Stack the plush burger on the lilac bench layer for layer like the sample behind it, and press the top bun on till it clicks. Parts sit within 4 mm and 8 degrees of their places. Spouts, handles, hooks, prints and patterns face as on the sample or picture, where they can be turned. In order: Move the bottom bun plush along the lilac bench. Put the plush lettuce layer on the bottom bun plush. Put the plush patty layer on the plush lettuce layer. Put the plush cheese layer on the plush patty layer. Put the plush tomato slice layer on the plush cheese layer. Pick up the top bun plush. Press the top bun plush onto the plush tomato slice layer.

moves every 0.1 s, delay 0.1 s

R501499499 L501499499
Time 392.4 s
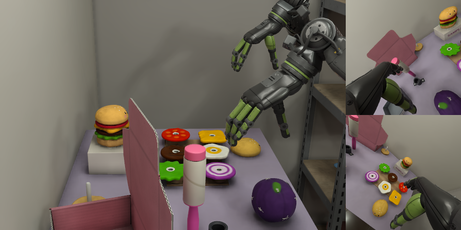C522 R564584556501600500402501482096t515488623i521606624m504606625r487607622l472604602e615574621 L547590451500600500598500517096t515512623i521394624m504394625r487393622l472396602e612572397

R501496499 L501497499
R501491499e500492500 L501491499e500492500
R502483499e500484500 L501483499e500484500
R502476499e499479500 L502475499e500478500
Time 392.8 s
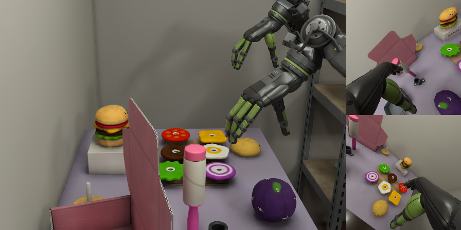C522 R563581556501600500402501482096t515488623i521606624m504606625r487607622l472604602e614573621 L547588451500600500598500517096t515512623i521394624m504394625r487393622l472396602e612571397

R501472499e498476499 L502472499e500476501
R501474499e499477499 L501475500e500477501
R501479499e500480500 L501480500e500481501
R501482499e500483500 L501483499e500484500
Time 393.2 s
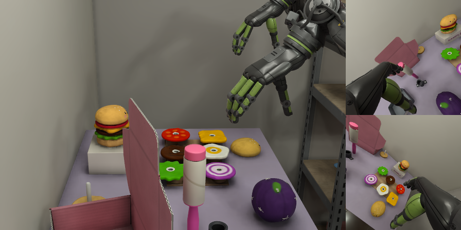C522 R564570556501600500402501482096t515488623i521606624m504606625r487607622l472604602e614563621 L547577451500600500598500517096t515512623i521394624m504394625r487393622l472396602e612561397

R501482499e499484500 L501482499e500484500
R502482499e499483500 L502482499e500483500
R502481499e500482500 L502481499e500482500
R501482500e500483500 L501482499e500483499
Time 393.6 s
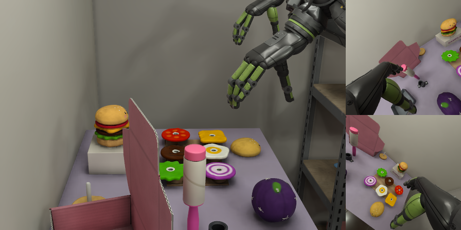C522 R564563556501600500402501482096t515488623i521606624m504606625r487607622l472604602e614555621 L547569451500600500598500517096t515512623i521394624m504394625r487393622l472396602e611553397

R501487500e502484502 L501487499e500485498
hold
hold
R502500499
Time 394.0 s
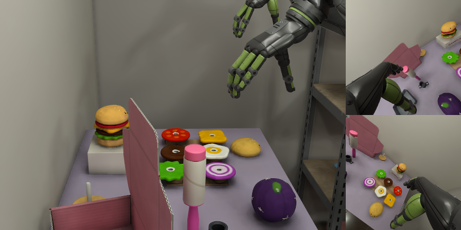C522 R563559557501600500402501482096t515488623i521606624m504606625r487607622l472604602e615549621 L547566451500600500598500517096t515512623i521394624m504394625r487393622l472396602e612547396

hold
hold
B502501501
B510503505
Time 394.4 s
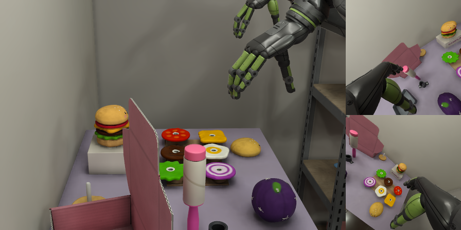C522 R564559557501600500402501482096t515488623i521606624m504606625r487607622l472604602e615549621 L547566451500600500598500517096t515512623i521394624m504394625r487393622l472396602e612547396

B523507511
B536510516
B545513520
B548514522
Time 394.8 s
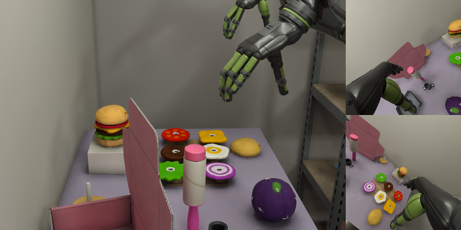C522 R552559548500600500402500479096t515488623i521606624m504606625r487607622l472604602e603549615 L539565442500600500598500521096t515512623i521394624m504394625r487393622l472396602e606547391

B545514521
B538512518
B528508513
B514504507
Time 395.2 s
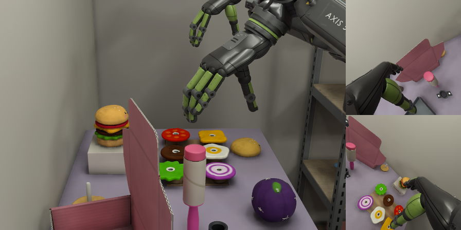C522 R530560530501600501404501473096t515488623i521606624m504606625r487607622l472604602e578549602 L524566423501600501596499527096t515512623i521394624m504394625r487393622l472396602e595547378

L505497503
hold
hold
hold
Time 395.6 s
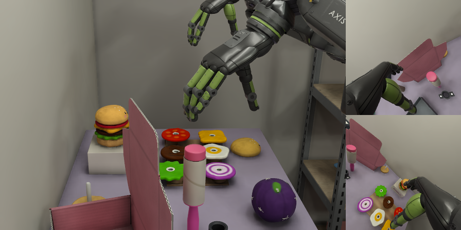C522 R531559530500600500404500472096t515488623i521606624m504606625r487607622l472604602e574549600 L525565423500600500596500527096t515512623i521394624m504394625r487393622l472396602e594547375

hold
hold
hold
hold
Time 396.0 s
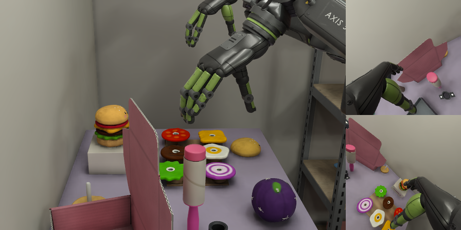C522 R529559529501600500404501472096t515488623i521606624m504606625r487607622l472604602e574549599 L523566422501600500596499527096t515512623i521394624m504394625r487393622l472396602e594547375

hold
R501500499t500501500i500499500m500499500r500499500l500499500
R493505495498501500500t500512501i500488501m500488500r500488500l500491505
R485512491495502500500t500512501i500486501l500492504
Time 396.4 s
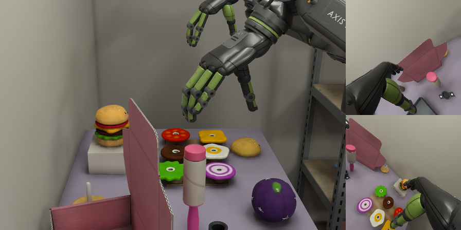C522 R529560529500600500404500473096t515489623i521604625m504605625r487605622l472603603e574549599 L524565423500600500596500527096t515512623i521394624m504394625r487393622l472396602e594547375

R477519488491502501500t500514501i500487500m500488500r500489500
R471525485489503501500t500513500i500488500m500488500r500488500l501489503
R467528483488504501500t500513500i500488500m500488500r500488500l500487502
R465530482487504501500t500512500i500488500m500488500r500489500l500488501
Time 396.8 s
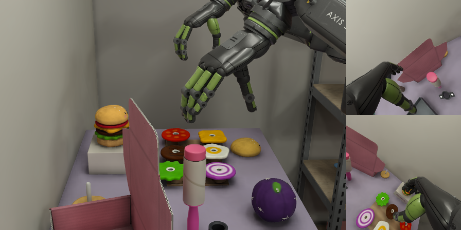C522 R518569523500599487403497477064t515508625i521585625m504588625r488588622l473588610e573553599 L524566423500600500596500527096t515512623i521394624m504394625r487393622l472396602e594547375

R465531481487504501500t500511500i500488500m500488500r500488500
R465531481487504501500t500509500i500495500m500488500r500488500l500492499
R465530481487504502500t500502500i500495500m500495500r500495500l500498499
R465531481487505502500t500502500m500496500r500496500l500497500
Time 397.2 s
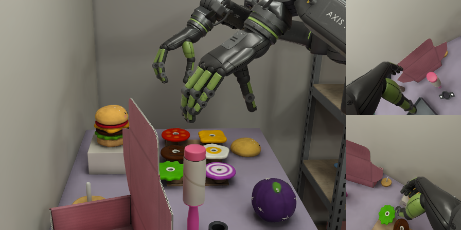C522 R502583514499595468402493483037t515520625i521573625m504572625r488573622l473575609e569559597 L524566422500600500596500527096t515512623i521394624m504394625r487393622l472396602e594547375

R465531481486505502500t500502500m500499500l500498500
R464531481486504501500t501513498i500494499m500495499e486515486
R464531481487504501500t500505499i500497499m500498499e484514483
R465531480488504502500t500499500i500501500m500501500
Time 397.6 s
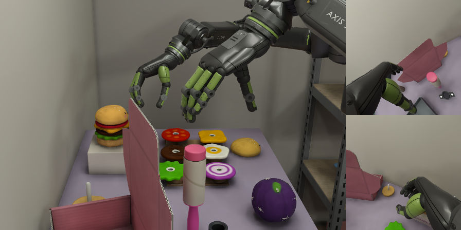C522 R487596506496587450401490491026t516527624i521568625m504569625r488571622l473573609e564566592 L524565423500600500596500527096t515512623i521394624m504394625r487393622l472396602e594547375

R466531478488504501500
R467530477489504501500
R468531476491503501500
R469532474493503501500
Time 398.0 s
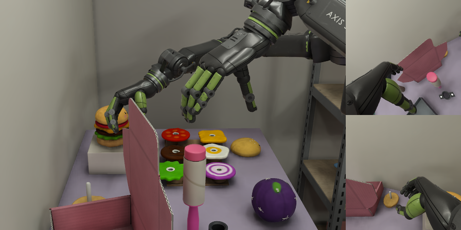C522 R472610496492577437401489498032t515524624i521570625m504571625r488571622l473573609e556573582 L524566422500600500596500527096t515512623i521394624m504394625r487393622l472396602e594547375

R470532472494503501500
R473530471496502501500
R477526473497501501500
R481522477
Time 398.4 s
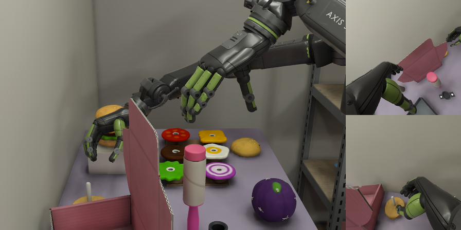C522 R459624484491572431401488501032t515524624i521570625m504571625r488571622l473573609e549582566 L524566422500600500596500527096t515512623i521394624m504394625r487393622l472396602e594547375

R487515483
R493508489500501501500
R497503495
R500500498
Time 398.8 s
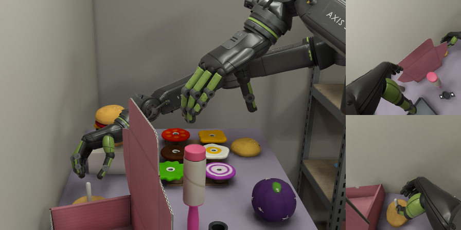C522 R454630477490571431401488502032t515524624i521570625m504571625r488571622l473573609e546586553 L524566422500600500596500527096t515512623i521394624m504394625r487393622l472396602e594547375

hold
hold
hold
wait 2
R503497499
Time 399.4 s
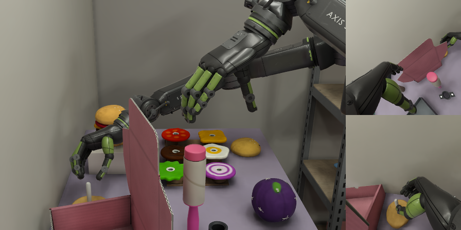C522 R454630477489571431401488502032t515524624i521570625m504571625r488571622l473573609e546586552 L524566422500600500596500527096t515512623i521394624m504394625r487393622l472396602e594547375

hold
hold
hold
R502504495r500497500l500496500
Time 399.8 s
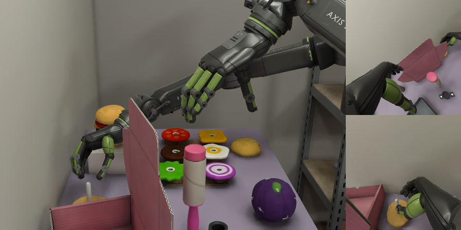C522 R454630477489571431401488502032t515524624i521570625m504571625r488571622l473573609e546586552 L524566422500600500596500527096t515512623i521394624m504394625r487393622l472396602e594547375

R501510489t501510498i500496499m500497499
R501513486t500503500i500497500m500496500
R501511488t501511497i500495499m500497499
Rt499498501i500500501m500499501
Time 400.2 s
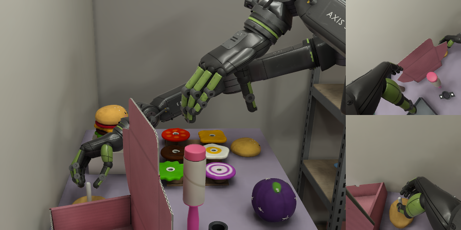C522 R454635473490571431401488502024t516529623i521567625m504568625r488568622l473569609e546588548 L524566422500600500596500527096t515512623i521394624m504394625r487393622l472396602e594547375

R502500499t500509498i500496499m500498499
R502498500t499495502i500502501m500501501
Ri500501500m500500501
Ri500502501m500500501
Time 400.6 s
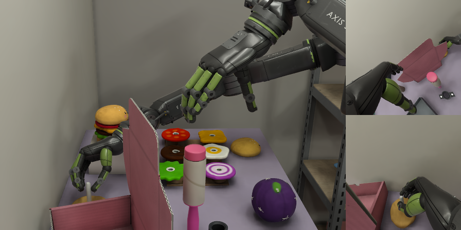C522 R454636472489571431401488502020t515531624i521566625m504567625r488568622l473569609e546589546 L524566422500600500596500527096t515512623i521394624m504394625r487393622l472396602e594547375

Rt500504500i500496500m500495500r500495500l500495500
Rm500494500
Rt500505500i500495500m500494500r500494500l500495500
Rt500504500i500495500m500494500r500494500l500495500
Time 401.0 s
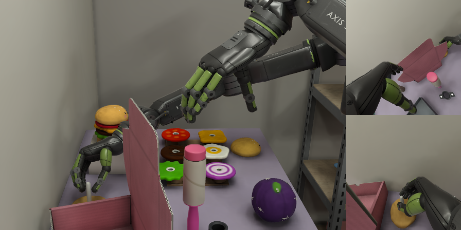C522 R454636472489571431401488502015t515533624i521563625m504562626r488563622l473565609e546589545 L524566422500600500596500527096t515512623i521394624m504394625r487393622l472396602e594547375

Rt500504500i500495500m500494499r500494500l500495500
Rt500504500i500495500m500494500r500494500l500495500
Rt500504500i500495500m500494500r500494500l500495500
Rt500501500i500497500m500499500r500494500l500494500
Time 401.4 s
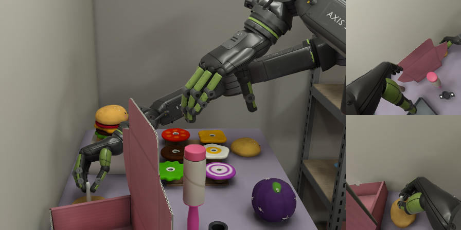C522 R454636472489571431401488502007t515535625i521558626m504556626r488556622l472558609e546589545 L524566422500600500596500527096t515512623i521394624m504394625r487393622l472396602e594547375

Rt501509497i500496498m500498498
Rt502517493i499493496m500497497
R502496501t502521492i499490496m500495497
R503489504m501494497
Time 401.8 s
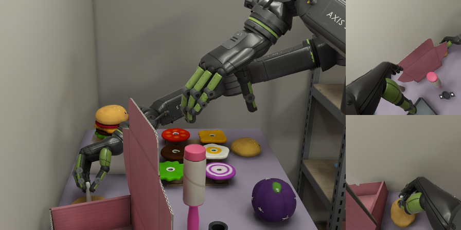C522 R454636472490571431401488502004t516538624i521557625m504556625r488551622l472553609e546589545 L524566422500600500596500527096t515512623i521394624m504394625r487393622l472396602e594547375

R504483508t501517493m501493497
R505483513t501513495i500491496m501494497
R506487513t500512496i500492497m500494498
R505492508t501514495i499491497
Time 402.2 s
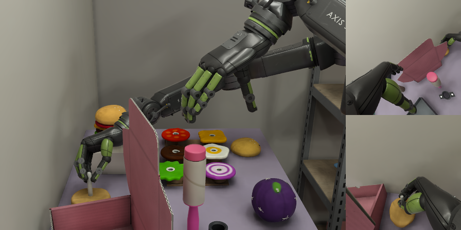C522 R454630476489572431401487502003t515538624i521556625m504556625r488551622l472553609e546586551 L524566422500600500596500527096t515512623i521394624m504394625r487393622l472396602e594547375

Rt501517494i499491497m500493497
Rt501518493i499490496
hold
R504498502
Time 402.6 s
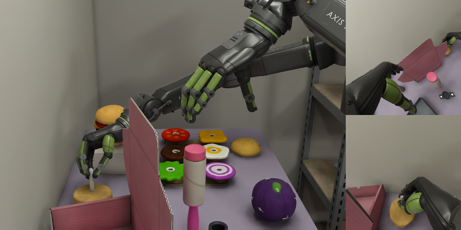C522 R455629477489571431401488502003t515538624i521556625m503556626r488551622l472553609e546585554 L524566422500600500596500527096t515512623i521394624m504394625r487393622l472396602e594547375

R513495507501500500500
R525492513502500500500
R538489516502498500500
R549489515503497500500
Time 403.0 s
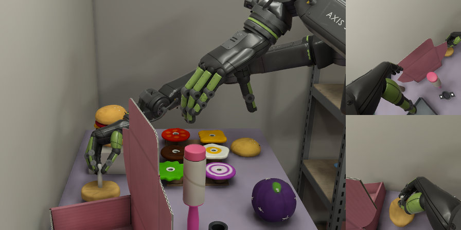C522 R461627481489573432401487502003t515538624i521556625m503556626r488551622l472553609e548585561 L524566422500600500596500527096t515512623i521394624m504394625r487393622l472396602e594547375

R555491510503495500500
R558493503502494499500
R558496497501493499500
R557497492500492499500
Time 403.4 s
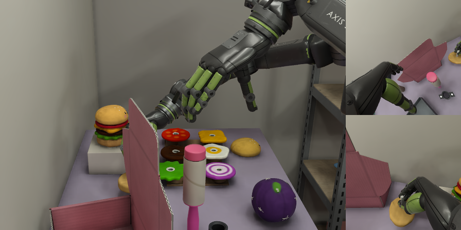C522 R484624485493575434401487495003t515538624i521556625m503556626r488551622l472553609e557585578 L524565423500600500596500527096t515512623i521394624m504394625r487393622l472396602e594547375

R557499488500491499500
R556500485500491500500
R555503485500491500500
R551507486500492499500
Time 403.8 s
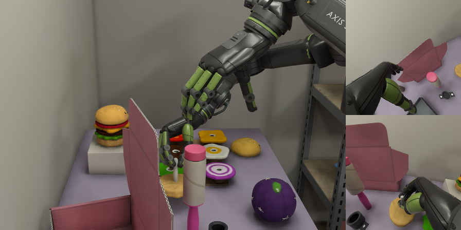C522 R508624481501575434402487483003t515538624i521556625m503556626r488551622l472553609e564586586 L524566422500600500596500527096t515512623i521394624m504394625r487393622l472396602e594547375

R542516489500493499500e507508503
R530523493500495500500
R516524497
R507518499500499500500
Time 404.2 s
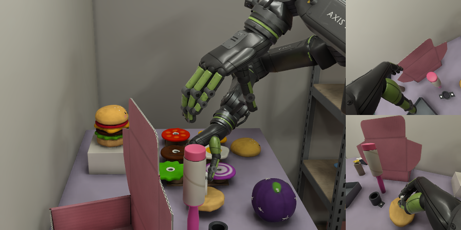C522 R524632477507575435404487475003t515538624i521556625m503556626r488551622l472553609e568590588 L524566422500600500596500527096t515512623i521394624m504394625r487393622l472396602e594547375

R502509500m501492496
hold
hold
hold
hold
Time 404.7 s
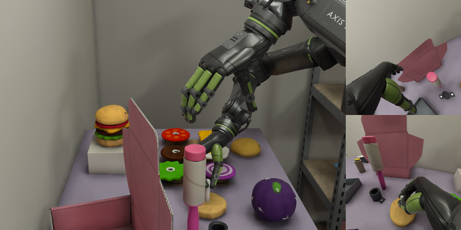C522 R525636477507575435404488475003t515538624i521556625m504556625r488551622l472553609e569593588 L524566422500600500596500527096t515512623i521394624m504394625r487393622l472396602e594547375

R500500500
R499500500
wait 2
Rt500517494
Rt500513496i499498499m501495497
Rt496490503i501523502m500508501r499509502l499502501
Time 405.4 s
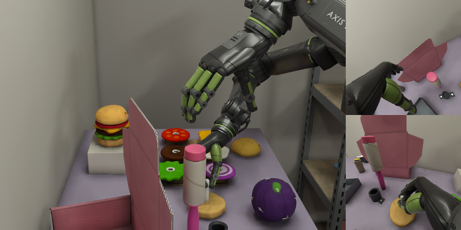C522 R524636477507575435404487475003t515538624i521556625m504556625r488551622l472553609e569593587 L524566422500600500596500527096t515512623i521394624m504394625r487393622l472396602e594547375

Rt501459501i501552495m499543500r497534503l496513502
Rt500435489i500563485m500562491r497560494l492541497
Rt500447485i499548480m500559481r499560485l496560481
Rt499465482r503544481l500551475
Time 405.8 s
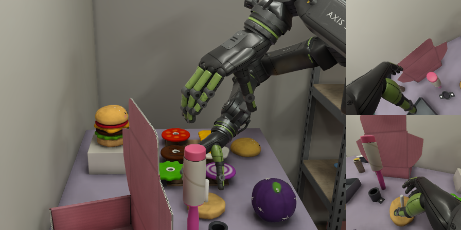C522 R524636477507575435404488475086t515500626i522605621m503596625r485586625l467571611e569593587 L524566422500600500596500527096t515512623i521394624m504394625r487393622l472396602e594547375

Rt500484489i500509494m500513491r503521487l502527481
Rm500504497r502509493l504509491
Rt501499499i500499502m501499502r501498501l504501499
R501491501t500508508i500488510m501489510r500488510l504489510
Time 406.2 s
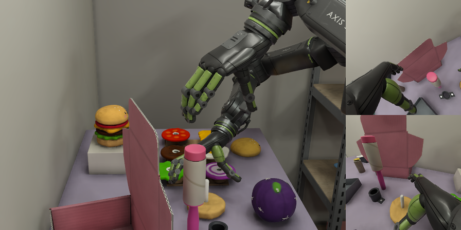C522 R524636477507575435404488475096t515465608i521630607m503629609r487630606l467622587e569593587 L524566422500600500596500527096t515512623i521394624m504394625r487393622l472396602e594547375

R500480502501500500500t500513510i500487511m500488510l502489510
R494476509507500501500t500512508i500485510m500487509r500488509l501490508
R487479519513501501500t500508504i500492505m500494504r500494504
R482486527517501501500i500494503m500495503r500494503
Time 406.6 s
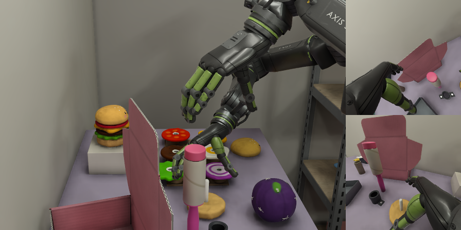C522 R523630479507578438404488474096t515476617i521616619m504617619r487617616l472610598e567589589 L524566422500600500596500527096t515512623i521394624m504394625r487393622l472396602e594547375

R482494529519501502500t500503501m500496502
R481499529520501502500t500503501i500498501m500498501
R481502529520501502500t500500499i500496502m500497502
R481504529520501502500t500497499i500499500m500499501
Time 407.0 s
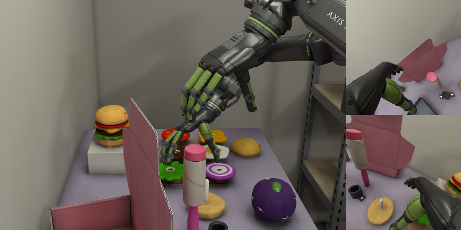C522 R515627492504592461404493473096t515482620i521610621m504612622r487611619l472608599e565579590 L524566422500600500596500527096t515512623i521394624m504394625r487393622l472396602e594547375

R481507528519501501500t500502501i500499500
R482510526518500501500t500510503i500497501m500498500
R485512523516500502500t500502500i500502499m500500499
R490513516512501502500t500498500e494497494
